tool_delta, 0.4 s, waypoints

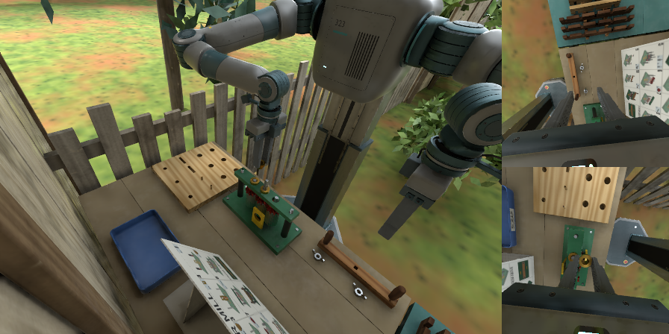R 77 494 597, 0 100 0, 74 0 68, 30. L 339 389 292, 0 100 0, -74 0 -68, 58. Base. Camera 683, 6 66 75, 100 -9 0

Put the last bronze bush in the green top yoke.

R401472479500499500470 B500500500
